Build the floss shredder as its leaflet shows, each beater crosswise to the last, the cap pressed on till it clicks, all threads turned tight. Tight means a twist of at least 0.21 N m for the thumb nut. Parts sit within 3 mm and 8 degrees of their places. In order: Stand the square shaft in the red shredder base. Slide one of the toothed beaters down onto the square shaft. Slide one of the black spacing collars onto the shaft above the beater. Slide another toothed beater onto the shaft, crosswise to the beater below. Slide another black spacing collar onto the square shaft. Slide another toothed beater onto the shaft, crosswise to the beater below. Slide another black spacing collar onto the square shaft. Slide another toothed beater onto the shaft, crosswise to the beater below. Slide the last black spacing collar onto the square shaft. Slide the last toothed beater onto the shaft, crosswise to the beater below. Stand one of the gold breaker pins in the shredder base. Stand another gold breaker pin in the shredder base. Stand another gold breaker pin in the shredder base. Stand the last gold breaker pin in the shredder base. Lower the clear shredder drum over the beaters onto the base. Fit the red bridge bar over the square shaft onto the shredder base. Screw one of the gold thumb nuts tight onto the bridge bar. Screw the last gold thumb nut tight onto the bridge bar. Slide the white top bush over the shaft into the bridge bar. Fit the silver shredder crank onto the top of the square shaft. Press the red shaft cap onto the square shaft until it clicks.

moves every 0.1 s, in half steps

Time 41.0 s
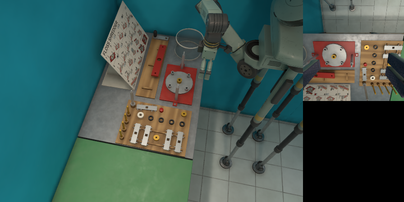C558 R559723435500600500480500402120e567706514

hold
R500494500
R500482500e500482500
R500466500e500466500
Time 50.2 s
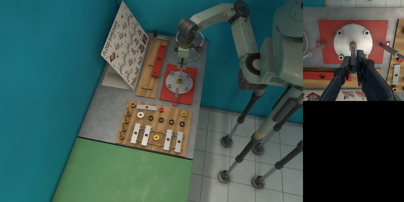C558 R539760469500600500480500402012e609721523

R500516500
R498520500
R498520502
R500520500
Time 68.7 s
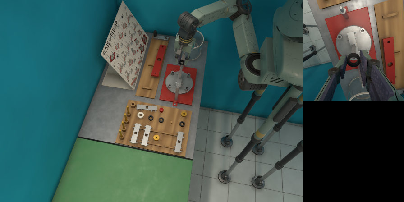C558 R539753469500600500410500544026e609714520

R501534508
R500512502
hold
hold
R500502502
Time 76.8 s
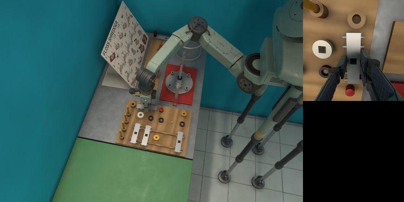C558 R494794428500600500512500599026e554723495

R519430517
R533420532500502500500
R549416545e553480543
R556420552500504498500e556500550
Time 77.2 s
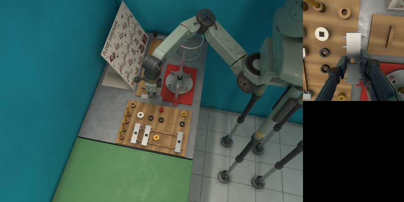C558 R501778435499600499513501599026e562716500

R559426556500504498500e563492547
R561424558502504498500e571476540
R565426559502504500500
R568428563
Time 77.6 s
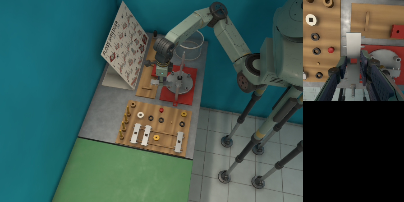C558 R514763447499600500516500599026e577713509

R570440565500504498500
R575446570500504498500
R577456570500504498500
R575460570500504498500
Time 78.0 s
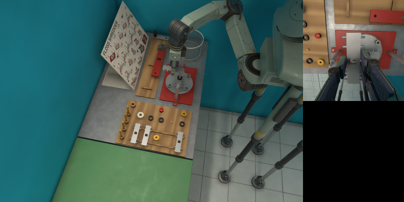C558 R529752461499600500518501598026e596711516

R566476561500504498500e584502520
R552492551500504498500e575500513
R533520530
R514538514
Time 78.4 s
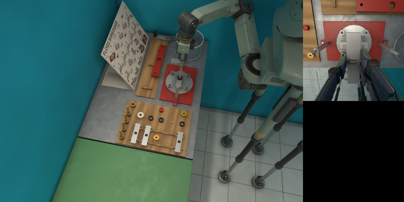C558 R539753470500600499520501598026e611712520

R505532503
hold
hold
hold
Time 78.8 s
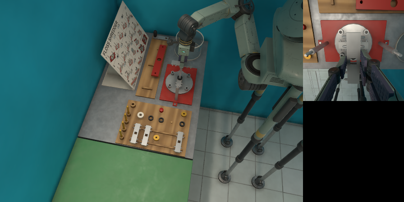C558 R539756470500600500520500598026e612714520

R498508500
R498516498
R498520498502498500500
R500518500
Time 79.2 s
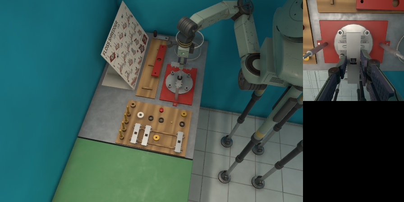C558 R539759470500600500520500598026e611714521

R500518500500500500500
R500518500
R500526500
R500536500
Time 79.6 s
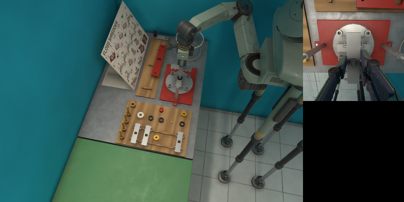C558 R539764470500600500520500598026e611716521

R500552500
R500566500
R500568500
R500562500
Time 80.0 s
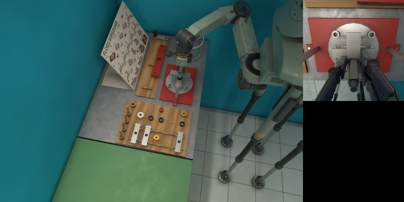C558 R539777470500600500520500598026e611722523

R500544500
R502526500
R500510500
R500506500
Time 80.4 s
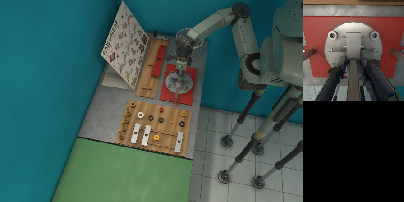C558 R539782470500600500520500598026e611725524

hold
hold
R500502500500500500510
R500502500500500500508
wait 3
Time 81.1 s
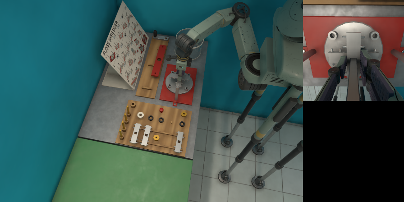C558 R539783470500600500520500598026e611725524

hold
hold
hold
R500494500
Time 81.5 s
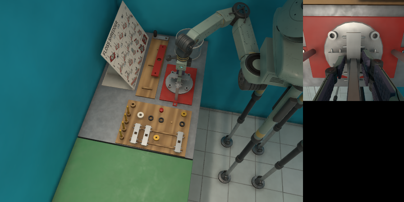C558 R539783470500600500520500598034e611725524

R500462500
R500426500
R500396500
R500390500
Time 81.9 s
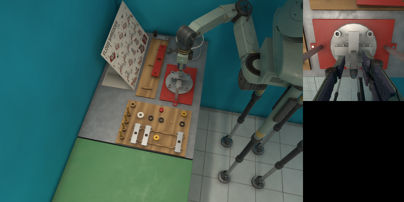C558 R539767470500600500520500598034e612719522

R499394496
R494416487500498498503
R484450462500490498500
R473488437500482500503
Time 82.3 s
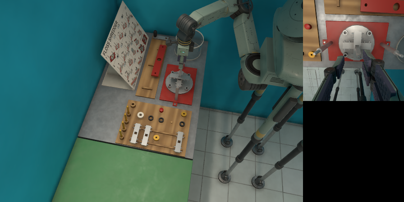C558 R537752465500600500516500599038e609710519

R461514413500478500500e412492478
R457526401500476500500
R457532397500474500500
R457538399500474500503e397504458
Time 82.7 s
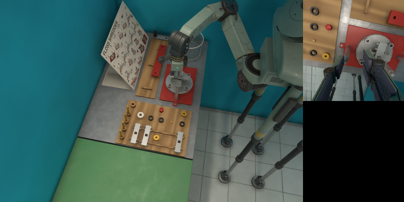C558 R528758445501600501498499600039e589708513

R458548403498476502500e392538463
R458562407498478502500e396552463
R463574414498480502500e409546459
R466580418500480500500
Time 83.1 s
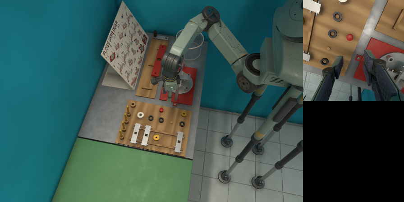C558 R520771426500600500483500599041e568716504

R466582422498480500500
R467582424498480502503
R470570436498484502500
R479550451498488502500
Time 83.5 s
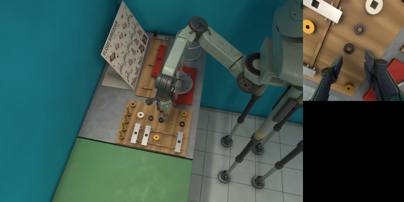C558 R513786412501600500471500596044e554722494

R488530471
hold
R498500500500500500500
hold
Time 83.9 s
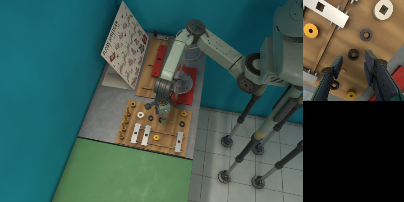C558 R512788409500600500469500595044e551724491

hold
R500518500
R502534500
R502538500
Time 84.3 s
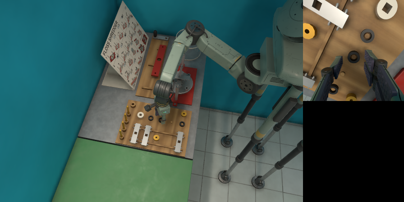C558 R513792409500600500469500595044e550726491

R500528500
R500518500
R500510500
R500506500
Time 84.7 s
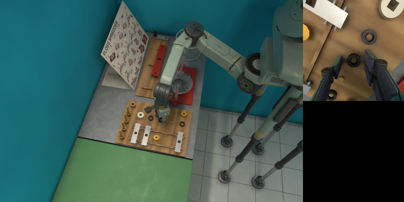C558 R512796409500600500469500595044e550728491

hold
hold
R500500502500500500475
hold
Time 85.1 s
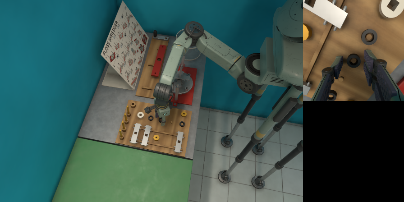C558 R512796410500600500469500595040e550728491

hold
hold
hold
hold
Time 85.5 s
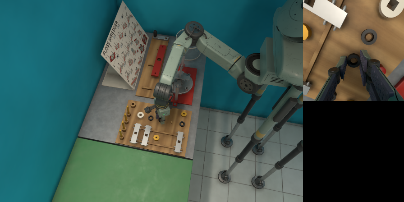C558 R513796410500600500469500595026e550728492

hold
hold
R502478500500500500490
R503454506
R512430525
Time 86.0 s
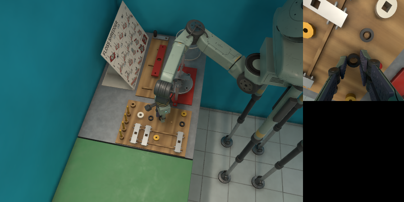C558 R513790410500600500469500595026e551726492

R521422547
R528418569
R531424576e567478557
R534424582e571482554
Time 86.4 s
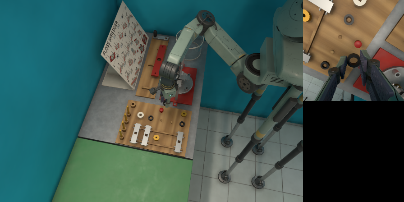C558 R519774424499600499469500595026e562719501

R536426582
R536426584
R537428588
R537440590
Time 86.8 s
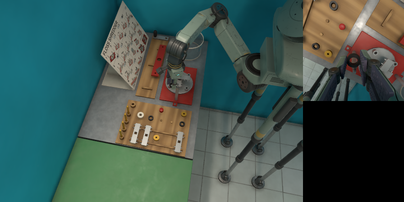C558 R527759442500600500469500595026e578716511

R540448595
R543458599
R543464601e603490529
R537480590e594488521
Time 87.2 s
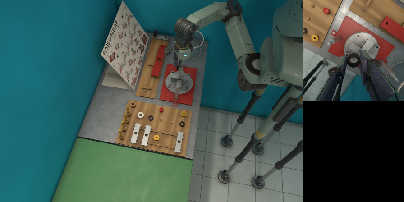C558 R535750462500600500469500595026e598716519

R530496570e573502518
R519522544e550506511
R509540521e537494503
R503532506e520490499
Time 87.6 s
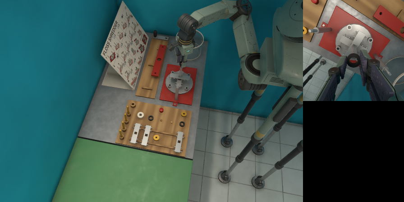C558 R539755469501600500469500595026e610715521

R500512502e508496501
Re502502502
hold
R500502500
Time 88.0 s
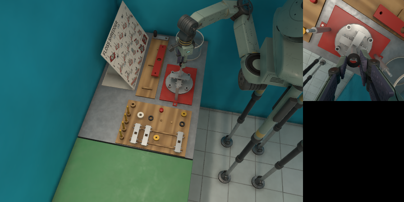C558 R539756470500600500469500595026e611715521

R498508500
R498516500
R498518500
R500520500
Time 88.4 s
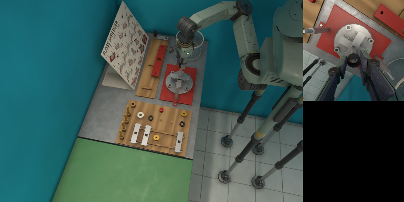C558 R539759470500600500469500595026e610716521

R500526500
R500538500
R500554500
R500568500
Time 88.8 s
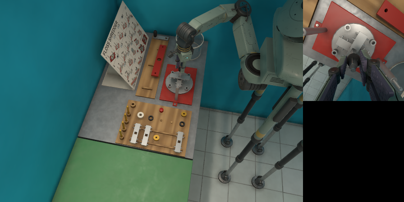C558 R539768470500600500469500595026e610720522

R500568500
R500560500
R500542500
R500526500
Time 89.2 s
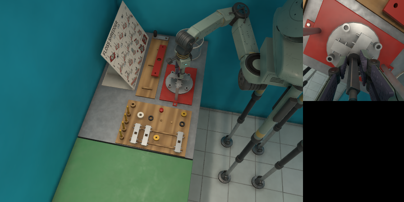C558 R539779470500600500469500595026e610725524

R500514500
R500508500
hold
hold
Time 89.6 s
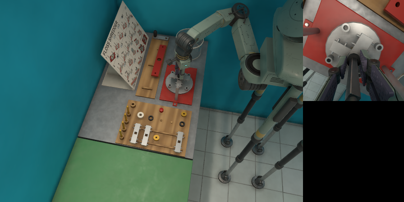C558 R539780470500600500469500595026e610726524

R500502500500500500510
hold
hold
hold
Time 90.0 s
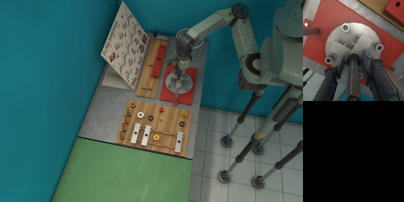C558 R539781470500600500469500595036e610726524

R500494500
R500462500
R500428500
R500400500
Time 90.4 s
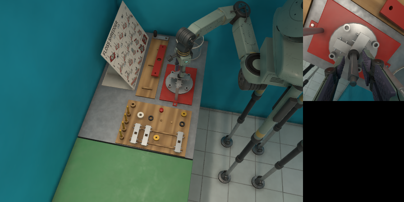C558 R539771470500600500469500595036e611723523

R500392498
R501402492
R500422484500498500500
R499458464500488500500
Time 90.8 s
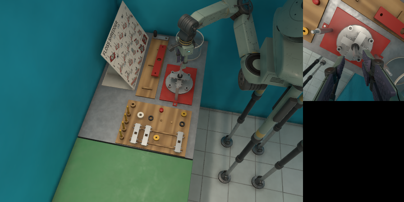C558 R539752467500600500468500595036e610713520

R496486442500478500503
R496508414500470500500
R495518394500464500500
R495524385500462500500
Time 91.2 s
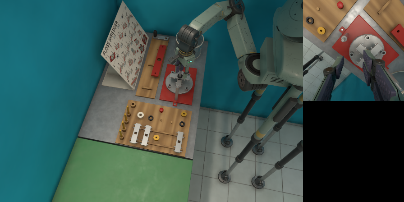C558 R538754449500600500447499585039e598710517

R494524388500464500500
R494530390498464500500
R494538388498464500500e396512454
R495544394498464500500e398522450
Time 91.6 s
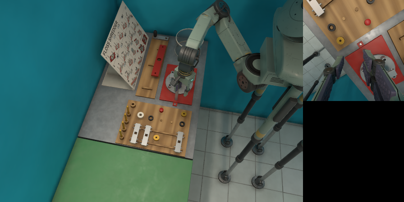C558 R536761426500600501427499569039e579709508

R495550394498466500500e401520442
R495554400498468500500
R495554398498466500503
R493554400500466500500
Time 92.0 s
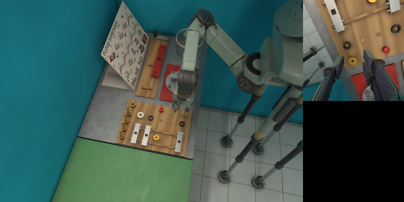C558 R535772405500600500413500549041e559713495

R493554398498466500500
R493556398498468500500
R494552402498470502500
R496544418498474502500
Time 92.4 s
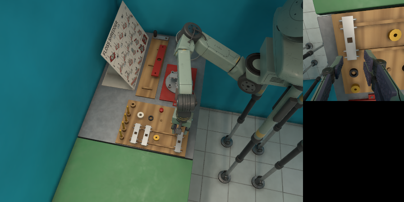C558 R534783384500600501404500528042e544716476

R497534438498478500500
R495518466498488500500
hold
R498500498
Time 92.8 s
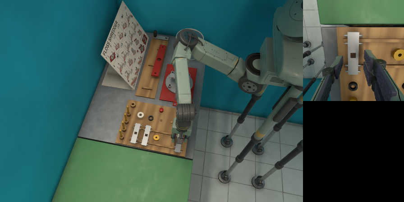C558 R534786378500600500402500521042e539719468

hold
R500504500
R500518502
R500532502
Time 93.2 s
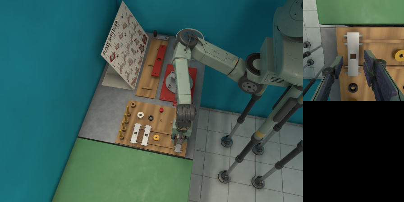C558 R534789378500600500402500521042e539720468

R500534502
R502528500
R502518500
R500512500
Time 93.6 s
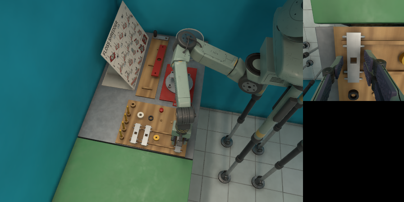C558 R534794378500600500402500521042e538722468

hold
hold
hold
R500500500500500500475
hold
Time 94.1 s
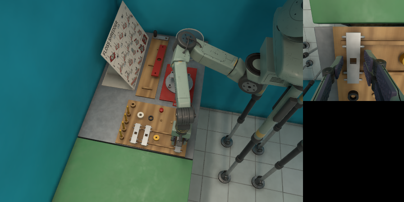C558 R534794378500600500402500521040e538723468

hold
hold
hold
hold
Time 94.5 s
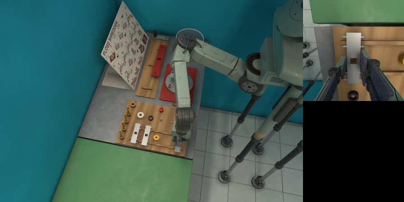C558 R534794378500600500402500521026e538723468

hold
hold
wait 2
R500478502
R501456508
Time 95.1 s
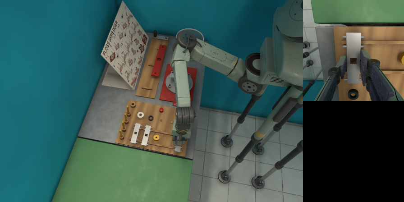C558 R534792378500600500402500521026e538722468

R502438530
R504434554
R503436578
R504438594
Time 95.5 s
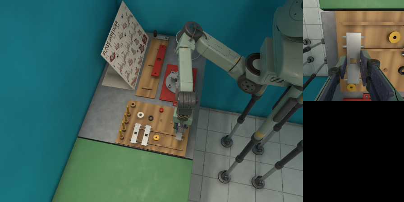C558 R535779391500600499402500521026e545717478

R505442602e564494592
R505444600e565500584
R505446600
R505444602
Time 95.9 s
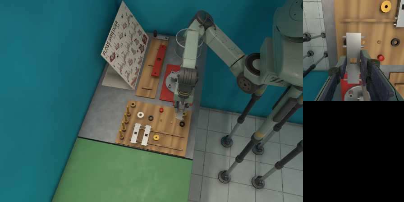C558 R536767412499600499402500521026e559716496

R505444602
R505448602
R505454606
R506462608502498500500e589502554
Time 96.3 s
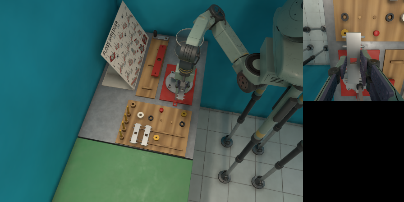C558 R537757433500600499402500521026e575718510

R504468611e595492545
R504470611e602484538
R505470615e603484529
R506472608e588494524
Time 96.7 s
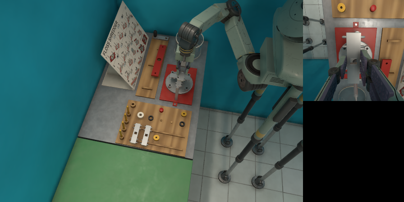C558 R538751456500600500402500520026e596716518

R503484592e577490515
R503500574e562492509
R501524546e537504507
R501540522e518520510
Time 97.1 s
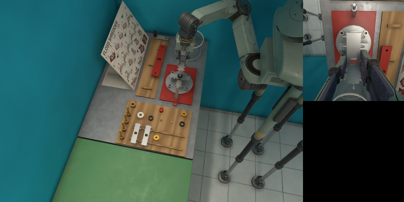C558 R539753469500600500402500520026e609716521

R499532506e503516506
R500514500e500506502
hold
hold
